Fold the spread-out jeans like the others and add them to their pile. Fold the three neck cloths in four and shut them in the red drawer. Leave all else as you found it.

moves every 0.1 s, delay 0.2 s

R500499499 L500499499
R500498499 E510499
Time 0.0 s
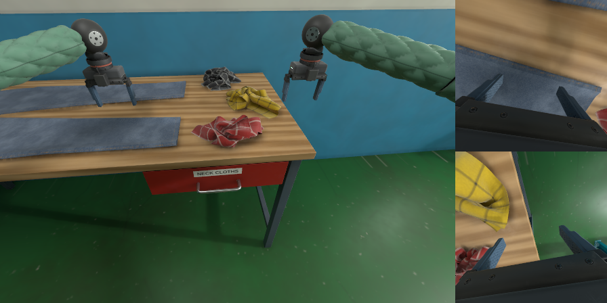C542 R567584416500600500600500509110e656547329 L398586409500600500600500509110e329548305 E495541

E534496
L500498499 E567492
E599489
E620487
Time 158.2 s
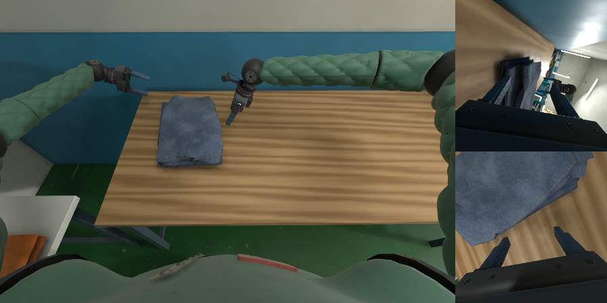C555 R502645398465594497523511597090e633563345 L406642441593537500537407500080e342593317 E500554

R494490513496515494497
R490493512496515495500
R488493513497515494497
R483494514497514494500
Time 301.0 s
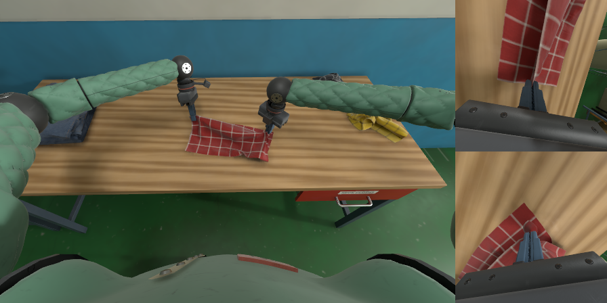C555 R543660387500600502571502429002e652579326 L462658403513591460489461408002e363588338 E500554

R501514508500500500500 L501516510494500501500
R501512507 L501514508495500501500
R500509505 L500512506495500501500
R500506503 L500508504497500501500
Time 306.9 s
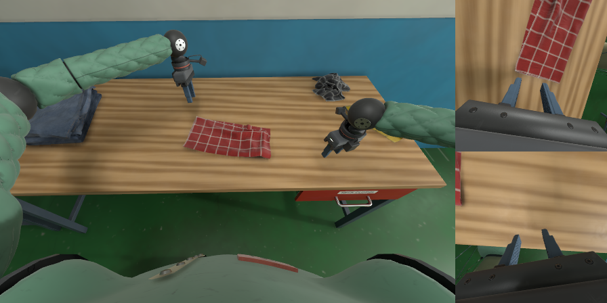C555 R595650351500600508595498531044e689561269 L460639416515596478489479403040e360578340 E500554

R530509470506485496500
R531511470507485496500
R531513469507485496500
R530515469508485496500
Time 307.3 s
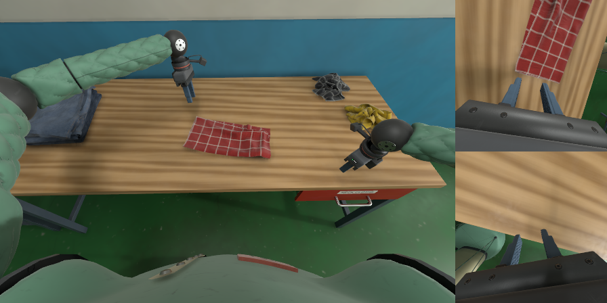C555 R610654338502599516584490554041e693556248 L459639416515596478489479403040e360578340 E500554

R528517470508485496497
R526518472508485496500e499490466
R523519474508485496500e498492470
R519518478508485496500
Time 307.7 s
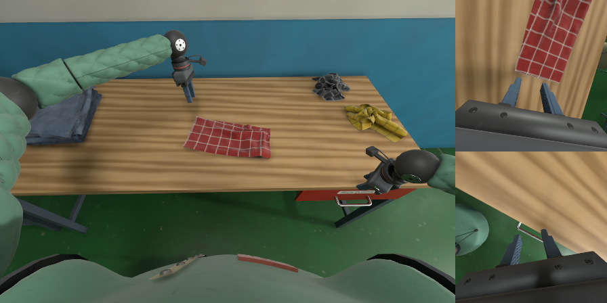C555 R624662325502596527568479570039e694549227 L459639417515596478489479403040e360578341 E500554

R515519481507485495500
R511520485507486495500
R507519490509487495500
R505518493510487494497 L499499499
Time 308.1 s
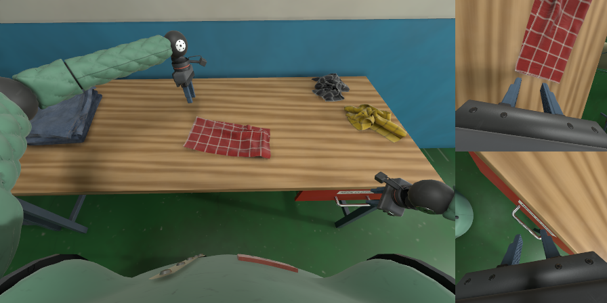C555 R632671316501592538549466580038e693545215 L459639417515596478489479403040e360578341 E500554

R502518495510488493500
R501518496510489492500
R501519497511489492500
R501520498511489492500
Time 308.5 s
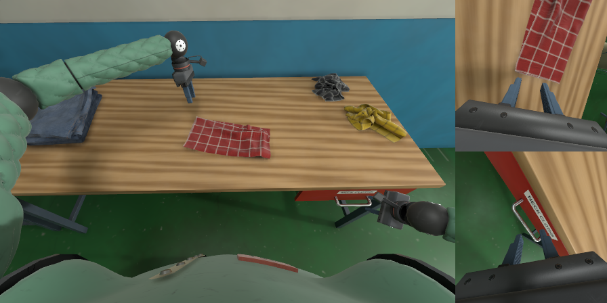C555 R634680314501586552529450582035e693546215 L459639417515596478489479403040e360579341 E500554

R500520499511489492500e504512527
R499519499511489492500e502512531
R499516499509491494497e501513526
R499511500506494496497e501510520
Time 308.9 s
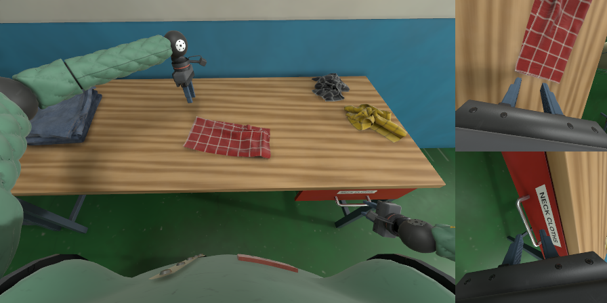C555 R634690313501576565509435576035e693550222 L459639417515596478489479403040e360578341 E500554

R499505500503497498500
hold
hold
R499498499
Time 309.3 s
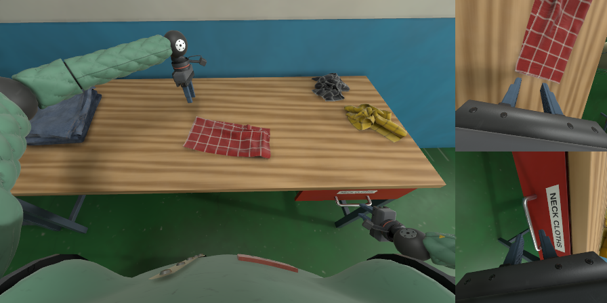C555 R634694313499571571500429571032e694554229 L459639417515596478489479403040e360578340 E500554

hold
hold
R499501503
R499505506
R499509510
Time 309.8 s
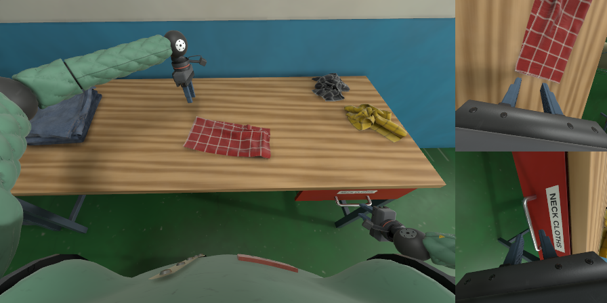C555 R634694313499571571500429571032e694554229 L459639417515596478489479403040e360578341 E500554

R500512512
R499513513
R499513513
R499510511
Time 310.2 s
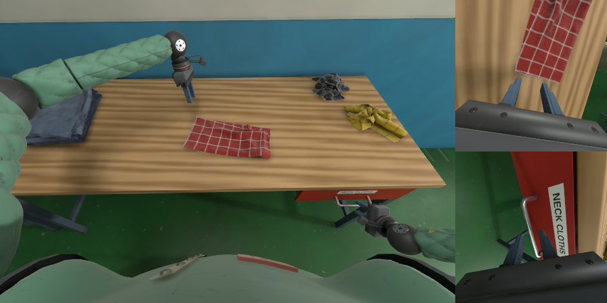C555 R634699318499571571500429571032e694557235 L459639417515596478489479403040e360578341 E500554

R500507507
R499502503
hold
hold
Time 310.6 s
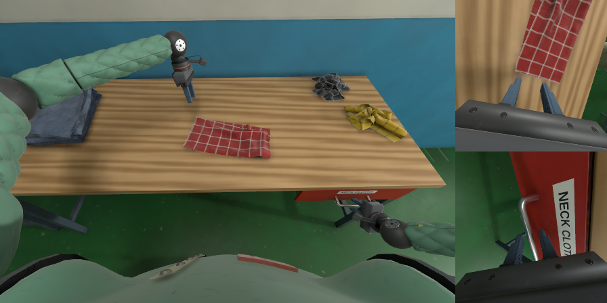C555 R634704323499571571500429571032e693561241 L459639416515596478489479403040e360578340 E500554

R500499499500500499487
hold
hold
hold
R499498499500500500481
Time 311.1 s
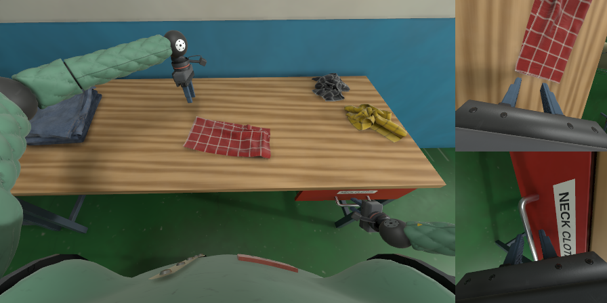C555 R634704323499571571499429571029e693562242 L459639417515596478489479403040e360578341 E500554

hold
hold
hold
hold
hold
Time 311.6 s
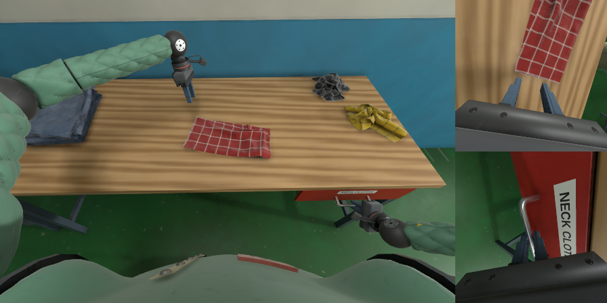C555 R634704323499571571498429571012e693562242 L459639416515596478489479403040e360578340 E500554

hold
hold
R499497498
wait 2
R499497496
R499497494
R499497490
R499497485
R499497475
R499497466
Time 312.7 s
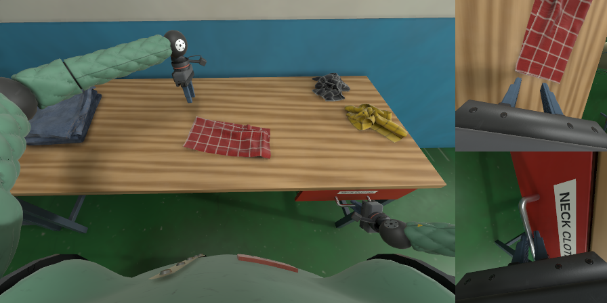C555 R634704322499570571498429570012e693562241 L459639416515596478489479403040e360578340 E500554

R499497462
R499497463
R499497463
R499497462
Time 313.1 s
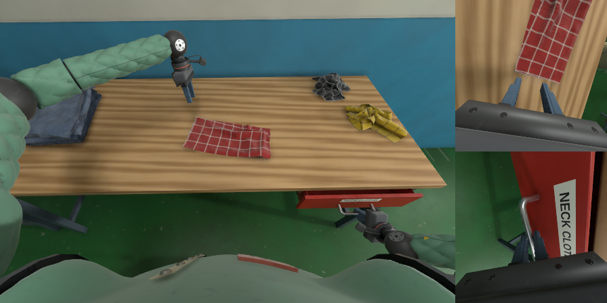C555 R634704312499570571498429570012e693560237 L459639416515596478489479403040e359578340 E500554

R499498463
R499498463499501501500
R499498462
R499498462
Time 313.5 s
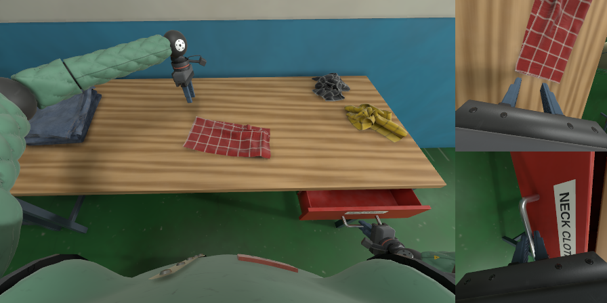C555 R634704300499570571498429570012e693557233 L459639416515596478489479403040e359578340 E500554

R499498463
R499498464
R498498469
R498498476
